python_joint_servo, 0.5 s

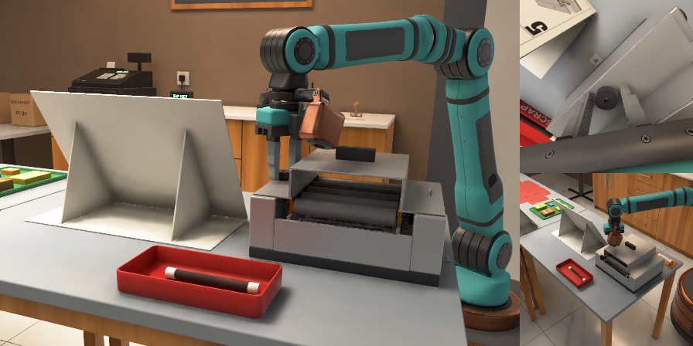R joints 6 16 80 0 83 -94, 822 -84 110, 0 0 -100, -100 4 0, 39. Camera 1440 533 296, -65 -73 -21, -75 67 3
arm.servo_j([0.110, 0.285, 1.404, -0.003, 1.443, -1.641])
arm.gripper.move(0.039)

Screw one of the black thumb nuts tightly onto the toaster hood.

arm.servo_j([0.110, 0.289, 1.399, -0.001, 1.451, -2.589])
